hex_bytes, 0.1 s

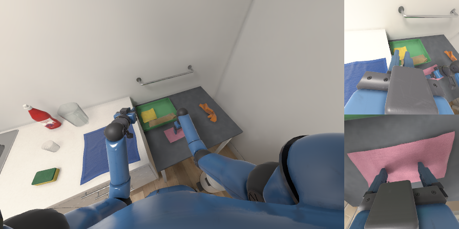R 68 821 478, 0 100 0, 87 0 49, 86. L -232 503 423, -3 46 89, 100 0 4, 16. Base. Head -10 52. Camera 1622, 0 79 61, 100 0 0

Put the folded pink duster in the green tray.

80080080080080080016C800800800800800800D4B800800800800800
